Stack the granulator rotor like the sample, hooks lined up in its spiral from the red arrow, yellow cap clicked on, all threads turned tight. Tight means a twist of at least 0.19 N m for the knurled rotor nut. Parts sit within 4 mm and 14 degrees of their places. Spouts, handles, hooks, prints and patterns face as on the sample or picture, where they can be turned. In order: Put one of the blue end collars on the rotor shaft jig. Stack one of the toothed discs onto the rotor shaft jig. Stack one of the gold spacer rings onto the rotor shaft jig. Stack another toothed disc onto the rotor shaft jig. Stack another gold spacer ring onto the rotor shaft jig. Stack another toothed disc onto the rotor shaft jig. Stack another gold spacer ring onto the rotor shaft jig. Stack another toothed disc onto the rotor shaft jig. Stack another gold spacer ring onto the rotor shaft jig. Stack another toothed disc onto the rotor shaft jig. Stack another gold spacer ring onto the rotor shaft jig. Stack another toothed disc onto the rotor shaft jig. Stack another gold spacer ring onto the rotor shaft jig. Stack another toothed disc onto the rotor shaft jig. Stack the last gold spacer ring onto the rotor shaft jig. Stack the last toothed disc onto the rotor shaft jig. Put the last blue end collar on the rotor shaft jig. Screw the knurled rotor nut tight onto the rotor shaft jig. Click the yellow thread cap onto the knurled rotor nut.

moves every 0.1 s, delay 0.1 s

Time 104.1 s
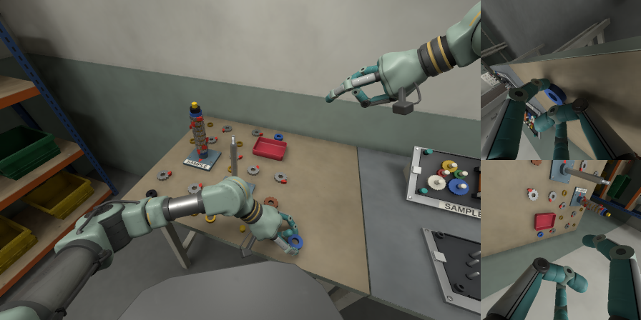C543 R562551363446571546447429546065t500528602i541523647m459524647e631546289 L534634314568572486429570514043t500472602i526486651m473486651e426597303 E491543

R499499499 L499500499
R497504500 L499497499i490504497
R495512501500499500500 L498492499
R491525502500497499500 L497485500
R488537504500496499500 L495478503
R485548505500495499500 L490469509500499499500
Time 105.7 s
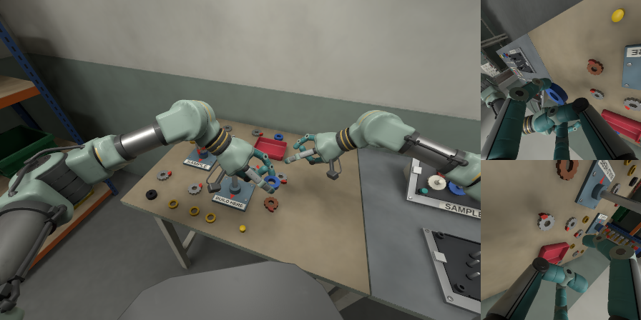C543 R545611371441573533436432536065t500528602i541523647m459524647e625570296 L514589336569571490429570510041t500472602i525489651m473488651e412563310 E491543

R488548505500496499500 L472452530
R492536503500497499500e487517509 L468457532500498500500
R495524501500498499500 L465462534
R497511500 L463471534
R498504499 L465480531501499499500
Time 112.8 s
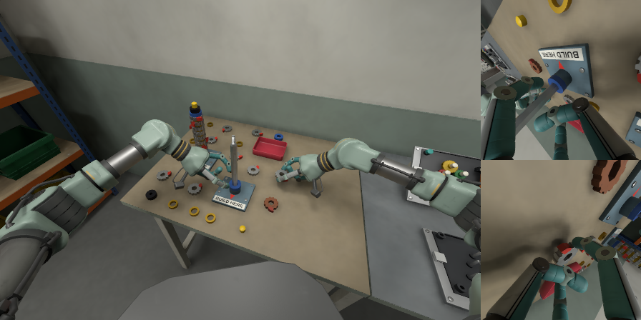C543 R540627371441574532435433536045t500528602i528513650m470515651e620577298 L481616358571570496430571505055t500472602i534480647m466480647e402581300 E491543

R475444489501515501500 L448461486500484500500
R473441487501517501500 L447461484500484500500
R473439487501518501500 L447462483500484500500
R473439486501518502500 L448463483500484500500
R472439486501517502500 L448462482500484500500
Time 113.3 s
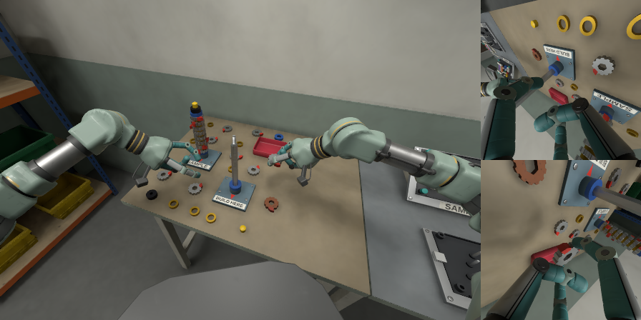C543 R529602367450573547447431550045t500528602i528512650m470515651e619568304 L459599353570570514431571488055t500472602i534480647m466480647e380572286 E491543

R471440485501517502500 L448463482500484500500e463474462
R470441484501517501500 L448463482499484500500
R467444483501518501500 L448463482499484500500
R461449482501518501500 L449463482500484500500
R455456482501518501500 L449463482500484500500
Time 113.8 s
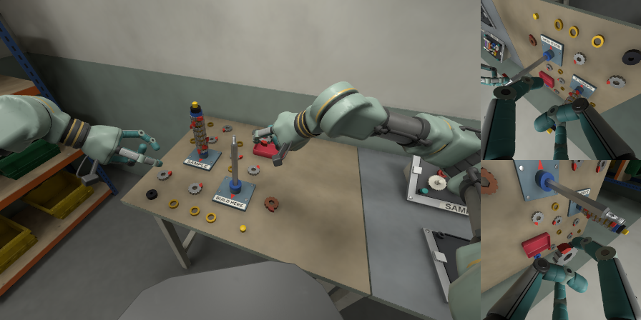C543 R516577361463571560462430560045t500528602i528512650m470515651e605553318 L436583346564571530436571470055t500472603i534480647m466480647e365560268 E491543

R450467482501517501500 L449463482500484500500
R451479484501515501500 L449462482500484500500
R461491488501512501500 L449463482500484500500
R475499493501508501500 L451463482500484500500
R489501496501505501500 L454464483500485500500
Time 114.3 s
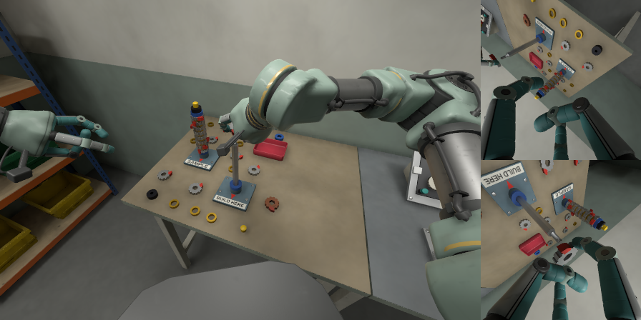C543 R498568355476570568476428565045t500528602i528512650m470515651e581535329 L413567339555570545446571456055t500472603i534480647m466480647e359552250 E491543

R497500498 L459467485500486500500
L469475489499489500500
R501499499 L479483492499492500500
L489490496
L496495498
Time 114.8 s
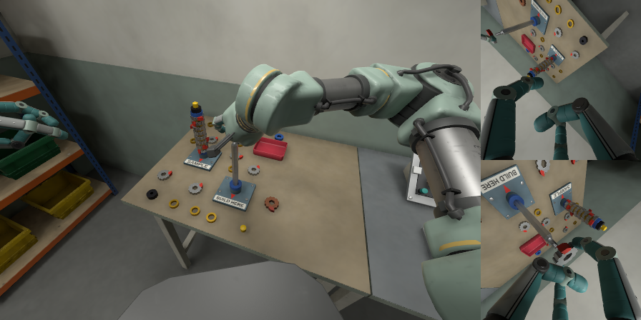C543 R496569355477569568478428566045t500528602i528512650m470515651e578534330 L399557334547571553453571447055t500472602i534480647m466480647e356548243 E491543

hold
hold
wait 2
R502499499
R503499499 L503499499
hold
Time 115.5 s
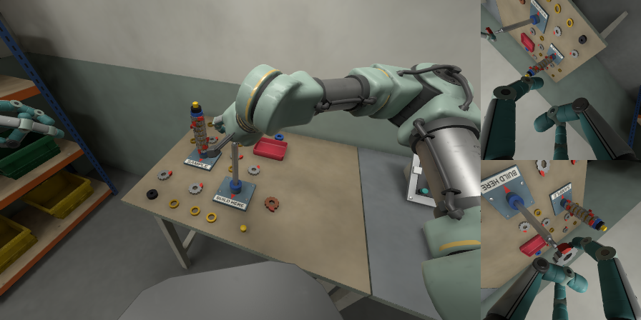C543 R496569355477569568478428566045t500528602i528512650m470515651e578534330 L398557334547571553453571447055t500472602i534480647m466480647e356548242 E491543

hold
L502498499
hold
hold
R502500498498501500500
R502502497497502500500
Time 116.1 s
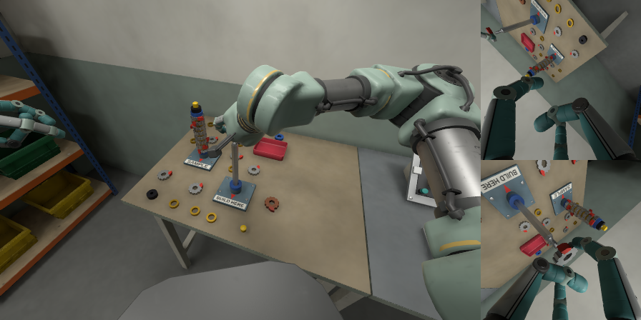C543 R497569355477570568478428566045t500528602i528512650m470515651e579534330 L399557334547571553453571447055t500472602i534480647m466480647e356548243 E491543

R502508497496502500500
R502514497497502500500
R502520498498501500500
R501524498
R501527499
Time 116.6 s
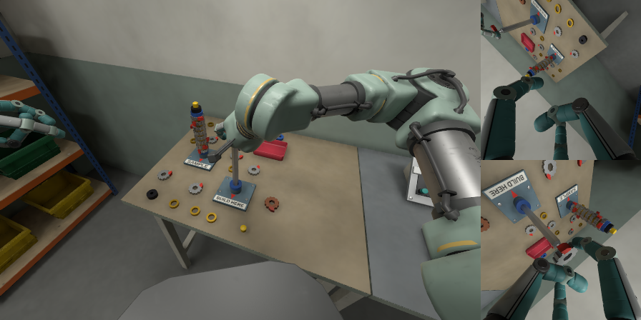C543 R497576355479573566479431570045t500528602i528512650m470515651e578537330 L399557334547571553453571447055t500472603i534480647m466480647e356548243 E491543

R501531498
R501538499e500539504
R501546499e500545502
R502552499
R502556498
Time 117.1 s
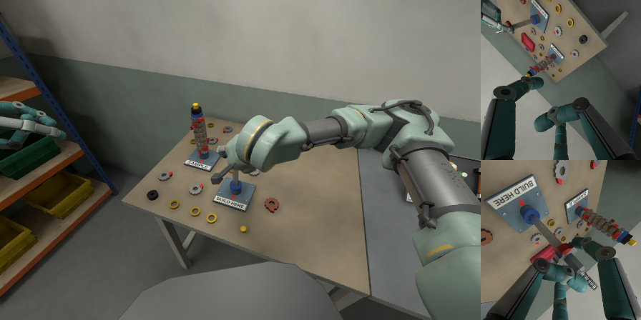C543 R497595355479573565479431570045t500528602i528512650m470514650e578554331 L399558334547571553453571447055t500472603i534480647m466480647e356548242 E491543

R502554499
R502553498
R502546498
R502537498
R501525499
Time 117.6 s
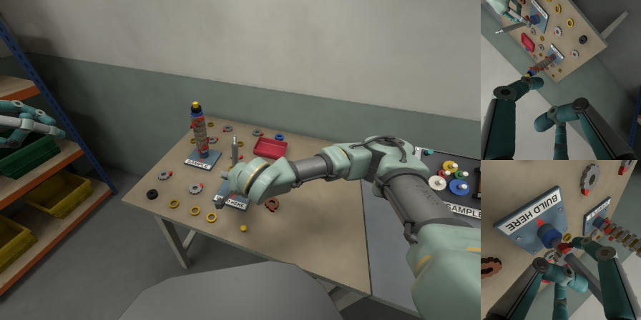C543 R497617354479573565479431570045t500528602i528512650m471515650e579572329 L399557334547571553453571447055t500472602i534480647m466480647e356548243 E491543

R501516499
R501507499
hold
hold
hold
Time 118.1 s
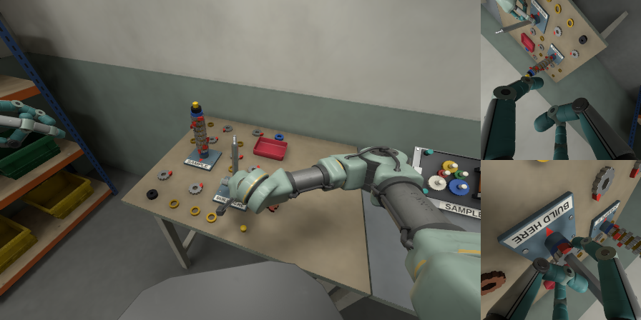C543 R497622355479573565479431570045t500528602i529512650m471515650e579575328 L399557334547571553453571447055t500472602i534480647m466480647e356548243 E491543

hold
hold
hold
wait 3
Ri510506501m489506501
Ri511506501
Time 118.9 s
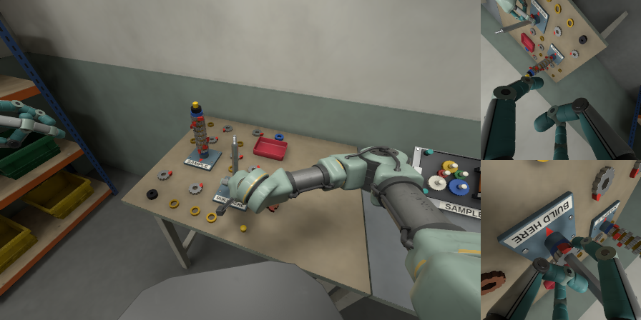C543 R497622355479573565479431570045t500528602i529513650m471515651e579575328 L399557334547571553453571447055t500472602i534480647m466480647e356548243 E491543

Ri511506501m488507501
Ri506505498m494504498
Ri504505498m495504498
Ri504505498m497504498
Ri501503498m499502498
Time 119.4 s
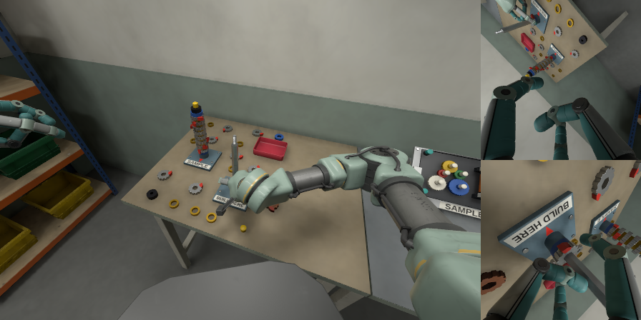C543 R497621355479572566479431569065t500528602i541521649m458523650e579575328 L399557334547571553453571447055t500472603i534480647m466480647e356548243 E491543

Ri500501498
Ri499500498m501499498
Rm502499498
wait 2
R502494495 L507502502501501500500
R505487490 L513507505501502500500
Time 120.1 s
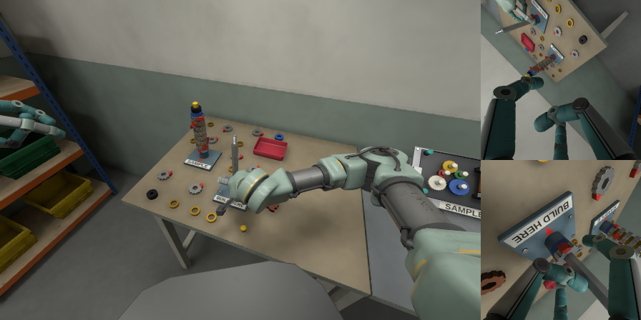C543 R497622355479573566479431570065t500528602i541523647m460523647e579575328 L399557334547571553453571447055t500472603i534480647m466480647e356548243 E491543

R511476483500499500500 L526516512501504500500
R519466481500498500500 L536524519500506500500
R532460487500495500500 L545530524500507500500
R544457497500493500500 L549533526501508500500
R552456506500492500500 L551534527501508499500
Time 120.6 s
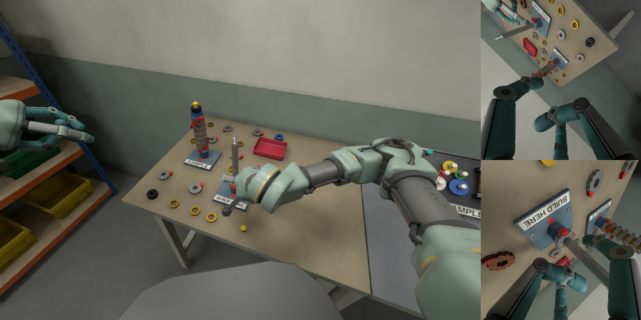C543 R505609349476572565477431568065t500528602i541523647m460523647e590566326 L412567342551570550450571451055t500472602i534480647m466480647e359553254 E491543

R554456509501492500500 L552534527501508499500e517518541
R554456511501492500500 L551534527501508499500e519518541
R553456512501492500500 L550535527501508500500e523520543
R553456513501492500500 L550536527501508500500
R553455513501492500500 L550535528501508499500
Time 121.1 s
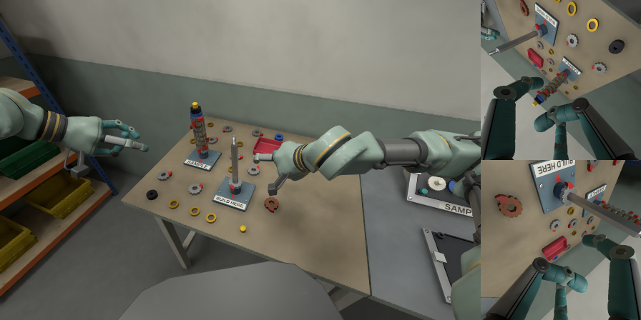C543 R528591353469572562468431565065t500528602i541523647m460523647e618553308 L434583354558569543445572458055t500472602i534480647m466480647e367561272 E491543

R553455512501491500500 L550534528501508499500
R552455511501492500500 L550535527501508499500
R551455511501492500500 L550536527501508500500
R551455510501492500500 L549536527501507500500
R549457510501492500500 L549536527501507499500
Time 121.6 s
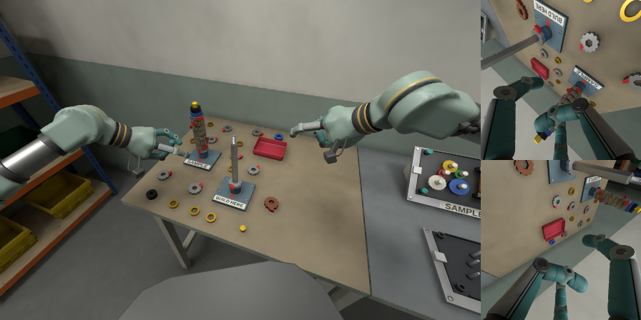C543 R550571359461571558461430560065t500528602i541523647m460523647e632547288 L456599367563568536440573466055t500472603i534480647m466480647e383572289 E491543

R545460508501493500500 L548536527501507499500
R535469506500494499500 L548537527501508499500
R524479503500496499500 L547537527501508500500
R512489501 L544537525501508500500
L539534521500507500500
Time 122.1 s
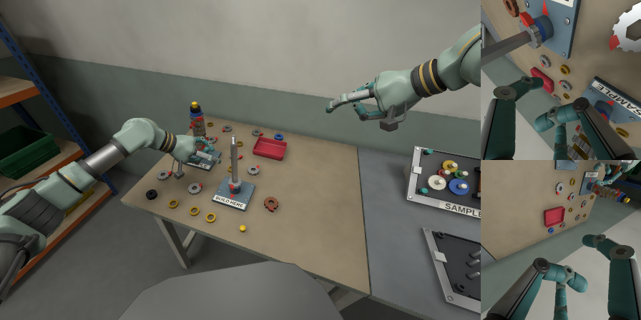C543 R567557362456571555456430556065t500528602i541523647m460523647e635545282 L478616379568567528438574474055t500472603i534480647m466480647e405582302 E491543

R500497499 L528528515500505499500
L517519509
L507510503501501500500
hold
hold
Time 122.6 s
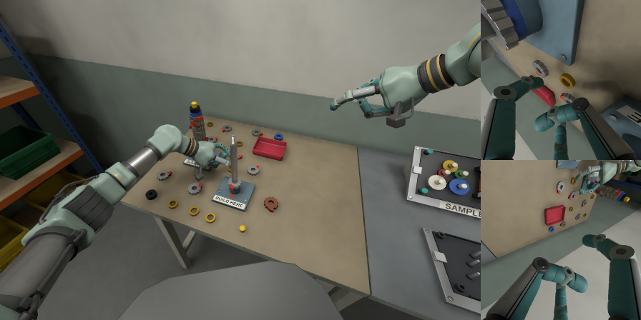C543 R567557362456571555456430555065t500528602i541523647m460523647e635545282 L488626385570567524437574479055t500472602i534480647m466480647e417586306 E491543

hold
hold
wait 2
R498498498 L498498499
R497499498 L496498499
hold
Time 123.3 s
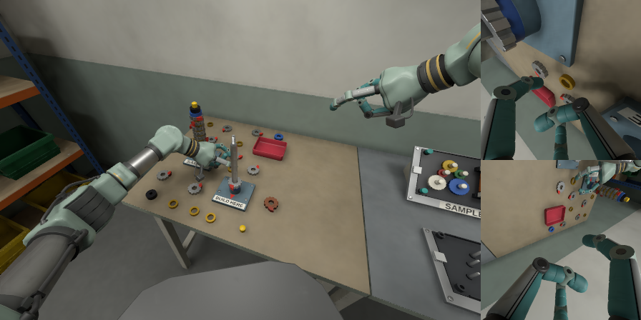C543 R567557362456571555456430555065t500528602i541523647m460523647e635545282 L488626385570567524436574479055t500472602i534480647m466480647e417586306 E491543

hold
R498498499
hold
hold
L500503497
L500508496
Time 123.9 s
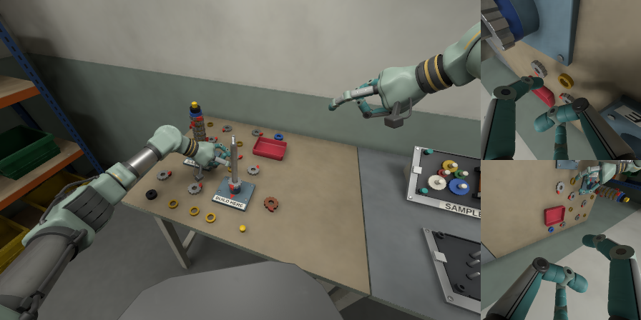C543 R567557362456571555456430556065t500528602i541523647m460523647e635545282 L487627385570567524436574479055t500472602i534480647m466480647e417586306 E491543

L499514496
L499516496
L499515497
L500511497
L499505498t500500499
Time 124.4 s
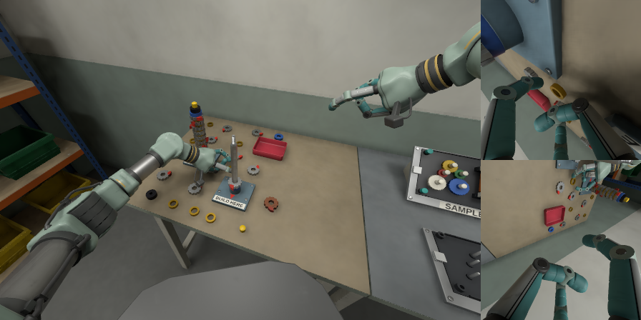C543 R567557362456571555456430555065t500528602i541523647m460523647e635545282 L487633384570567524436574479055t500472603i534480647m466480647e418590304 E491543

L499501499
Lt500499500
Lt500500501
hold
Li495503500m505503500
Lt500500499i497502501m503502501
Li497502501m503502501
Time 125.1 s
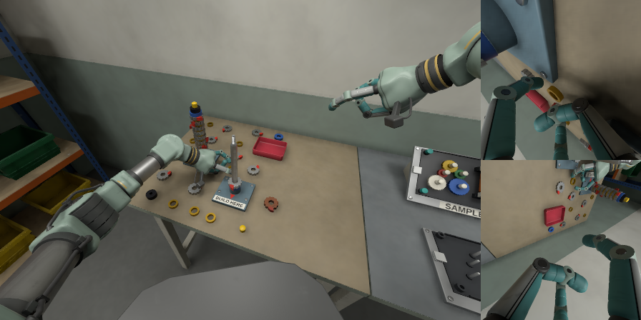C543 R567557362456571555456430555065t500528602i541523647m460523647e635545282 L487634384570567524436574479052t500472603i532481647m468482647e418590304 E491543

Li497502501m503502501
Lt500500501i497502501
Lt500500501i497502501m503502501
Li497502501m503502501
Li497502501m503502501
Lt500500499i497502501m503502501
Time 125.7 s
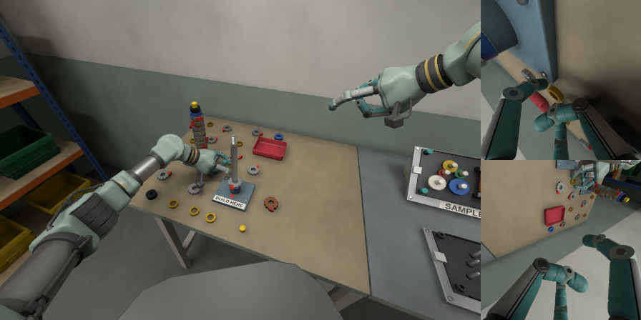C543 R567557362456571555456430555065t500528602i541523647m460523647e635545282 L487634384570567524436574479044t500472603i527485649m473485649e418590304 E491543

Li497502501m503501501
Li496502500m504502500
Lt500500501i495502500m504502500
Lt500500501i495503500m505503500
hold
Li495504499m505503499
L500495498t500500499m506503498
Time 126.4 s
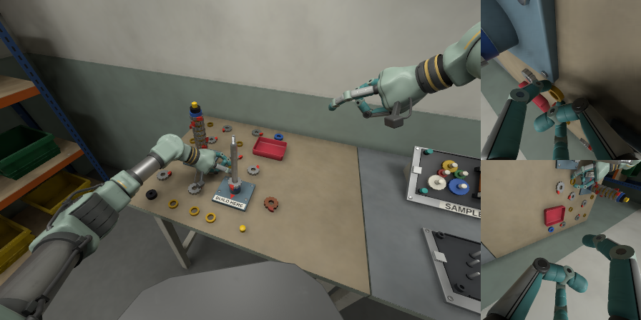C543 R567557362456571555456430555065t500528602i541523647m460523647e635545283 L487634384570567524437574479038t500472603i522487651m477487651e418590304 E491543

L499490498i495503498
L499482497
L499473497t500500501i495500499m504500500
L499459494e487479504
L498447491m505500499e483473505
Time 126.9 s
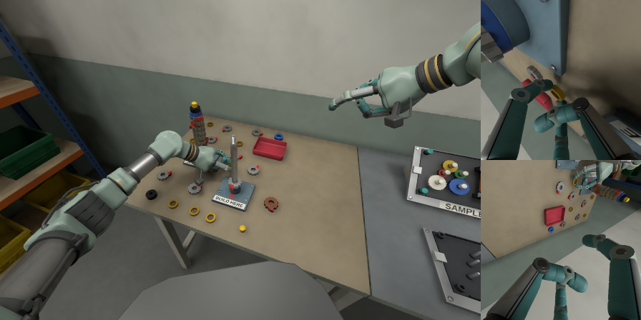C543 R567557362456571555456430555065t500528602i541523647m460523647e635545282 L487628383570567524436574479036t500472602i522489650m478489651e415586305 E491543

L497436491500500499500e482467505
L497433492t500500499e486465506
L497431495
L498431495
L500432492
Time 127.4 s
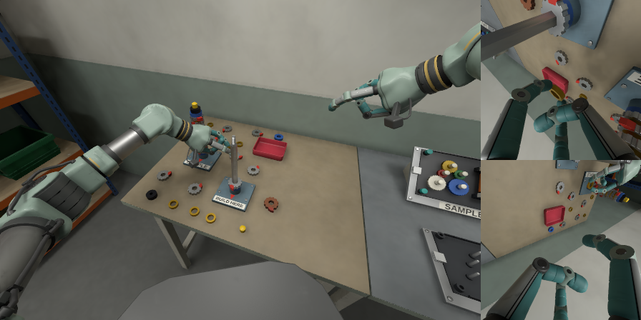C543 R567557362456571555455430555065t500528602i541523647m460523647e635545282 L486601381570567524437574478036t500472602i522489651m478489650e408571307 E491543

L503433486
L506440473
L509448461
L510461451
L509472449
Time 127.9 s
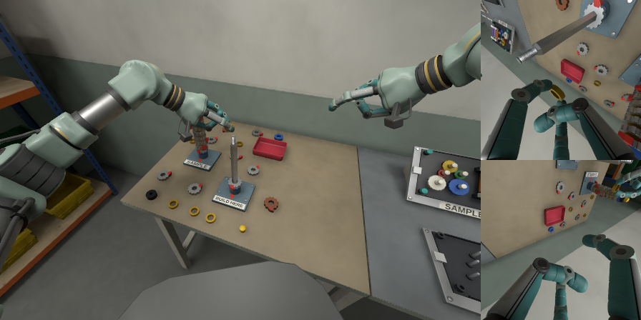C543 R567557362456571555456430555065t500528602i541523647m460523647e635545282 L489574371570567525437574478036t500472602i522489651m478489650e401556306 E491543

L507485458
L504493471
L502498484
hold
hold
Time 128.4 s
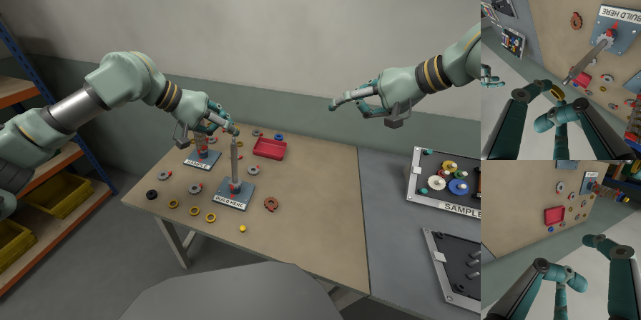C543 R567557362456571555456430555065t500528602i541523647m460523647e635545283 L491569357570567525437574478036t500472602i522489651m478489650e397554303 E491543

L499499499500501500500
hold
hold
L498503499501500499500
L498508499502500498500
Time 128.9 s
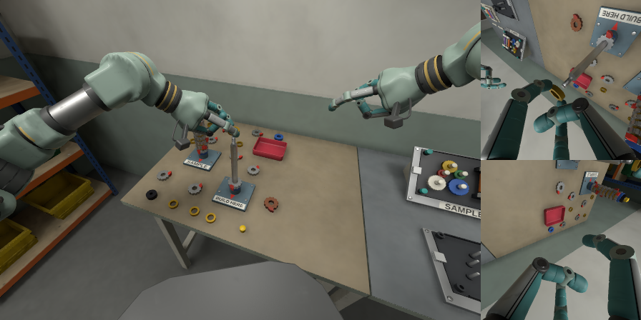C543 R567557362456571555456430555065t500528602i541523647m460523647e635545283 L491569357570567524437574479036t500472602i522489651m478489650e397554303 E491543

L498516499
L498521498
L499525498
L499528498
L500534499
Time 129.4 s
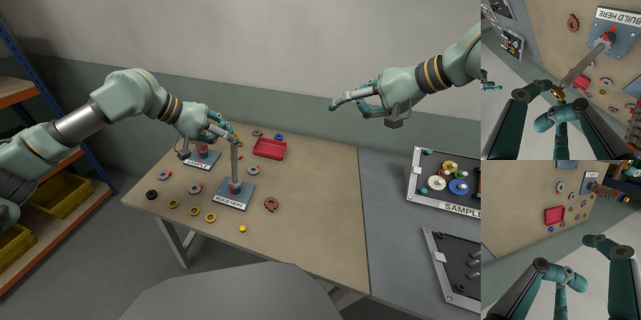C543 R567557362456571555456430555065t500528602i541523647m460523647e635545282 L491578357572565525438576480036t500472602i522489651m478489650e395562302 E491543

L499541499
L499549499
L499553499
L500556499
L500556499
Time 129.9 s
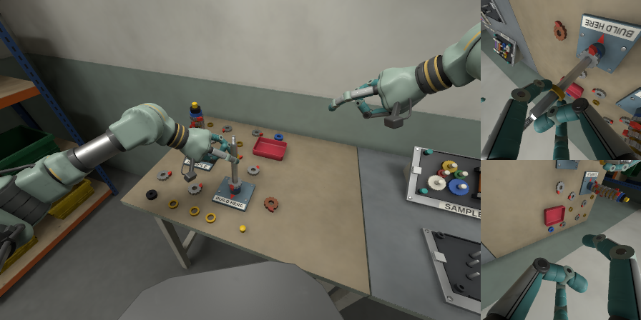C543 R567557362456571555456430555065t500528602i541523647m460523647e635545283 L491598357572565525438576480036t500472602i522489651m478489650e396576298 E491543

L499550499
L499540498
L499528499
L499518498
L499508499
